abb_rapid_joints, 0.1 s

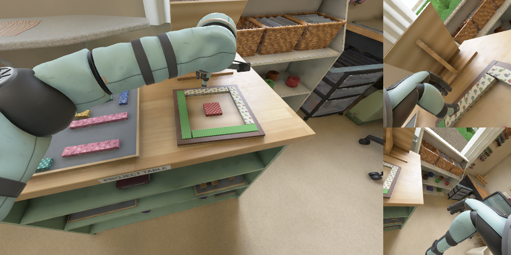R joints 152 114 -70 133 -138 150 -158, 405 -335 984, -1 10 -99, 82 -56 -7, 81, tips 13 -10 103, 18 89 104, 3 90 105. L joints 123 29 -73 71 80 -101 108, 734 -36 834, 19 4 -98, -97 -12 -20, 28, tips 13 -19 104, 18 -60 105, 3 -61 105. Torso joints 36. Base. Camera 325 -2 1092, 64 0 -77, 0 -100 0
T_ROB_R: MoveAbsJ [152.3,114.2,-69.7,133.1,-137.7,150.4,-158.0], vmax, fine, tool0;
T_ROB_R: g_MoveTo 80.6;
T_ROB_R: Set_thumb [12.6,-10.3,103.3];
T_ROB_R: Set_index [17.8,89.0,104.3];
T_ROB_R: Set_middle [3.4,89.6,105.3];
T_ROB_L: MoveAbsJ [122.5,29.0,-73.3,70.8,79.8,-100.7,107.8], vmax, fine, tool0;
T_ROB_L: g_MoveTo 28.4;
T_ROB_L: Set_thumb [13.2,-19.0,104.1];
T_ROB_L: Set_index [18.2,-59.5,105.2];
T_ROB_L: Set_middle [3.4,-60.5,105.3];
Set_torso [35.6];
Set_base [0.0,0.0,0.0];

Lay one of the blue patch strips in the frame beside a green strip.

T_ROB_R: MoveAbsJ [152.2,114.2,-69.8,133.2,-137.6,150.3,-157.8], vmax, fine, tool0;
T_ROB_L: MoveAbsJ [121.3,37.1,-72.1,78.0,83.3,-102.6,107.8], vmax, fine, tool0;
T_ROB_L: g_MoveTo 29.4;
T_ROB_L: Set_thumb [13.3,-18.3,104.5];
T_ROB_L: Set_index [18.2,-60.5,105.2];
T_ROB_L: Set_middle [3.4,-59.8,105.3];
Set_base [-0.2,0.0,0.0];
